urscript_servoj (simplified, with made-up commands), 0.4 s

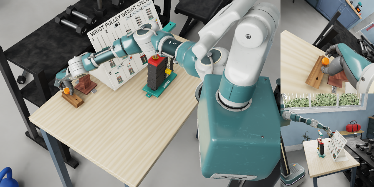R joints 62 53 -91 58 48 -39 68, 634 -470 43, 0 0 -100, 81 -59 0, 45, tips 15 17 124, 24 77 125, 6 77 125, -10 41 66, -21 40 60. Torso joints 736. Base. Camera 236 479 1108, 4 -66 -75, -100 -6 0
servoj([1.0870, 0.9227, -1.5831, 1.0070, 0.8384, -0.6831, 1.1854])
rq_move(136)
set_thumb([0.015, 0.017, 0.124])
set_index([0.024, 0.077, 0.125])
set_middle([0.006, 0.077, 0.125])
set_ring([-0.010, 0.041, 0.066])
set_little([-0.021, 0.040, 0.060])
set_torso([0.736])
set_base([0.000, 0.000, 0.0000])

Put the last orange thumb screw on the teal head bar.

servoj([1.0877, 0.9217, -1.5827, 1.0048, 0.8386, -0.6832, 1.1845])
rq_move(193)
set_thumb([0.015, 0.029, 0.124])
set_index([0.024, 0.064, 0.125])
set_middle([0.006, 0.064, 0.125])
set_ring([-0.010, 0.041, 0.065])
